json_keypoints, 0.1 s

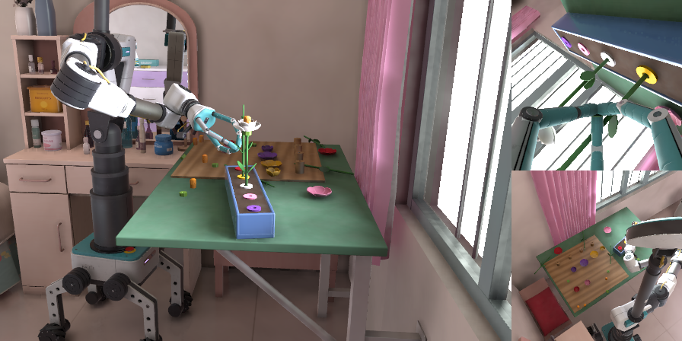R 606 -370 932, 77 -53 -36, 45 85 -27, 0, tips 0 -4 199, 4 3 199, -6 4 199. Base. Camera 948 -1640 1253, -21 94 -28, 97 22 2
{"arm": {"points": [513.4, -306.7, 975.4, 601.2, -378.5, 934.9, 610.3, -361.5, 929.5], "thumb": [0.0, -3.6, 198.6], "index": [3.8, 3.1, 199.0], "middle": [-6.4, 4.1, 198.7]}, "base": [0.0, 0.0, 0.000]}

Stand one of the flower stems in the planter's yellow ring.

{"arm": {"points": [513.3, -307.0, 966.9, 597.2, -386.1, 928.7, 614.1, -354.5, 918.6], "thumb": [0.0, 12.5, 191.9], "index": [-15.2, -8.4, 189.0], "middle": [13.4, -7.5, 189.2]}}
